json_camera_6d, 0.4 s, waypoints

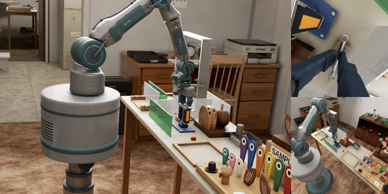R 194 77 2074, -2 93 36, -55 -31 77, 8. Base. Camera 658, 7 -96 -26
{"arm": {"position": [0.194, 0.077, 2.074], "rotation": [-0.833, 0.186, -0.521, -0.553, -0.312, 0.773], "gripper": 0.008}, "base": [0.000, 0.000, 0.000]}

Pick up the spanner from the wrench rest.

{"arm": {"position": [0.211, -0.023, 2.034], "rotation": [-0.842, 0.179, -0.508, -0.538, -0.318, 0.780], "gripper": 0.000}, "base": [0.000, 0.000, -0.001]}
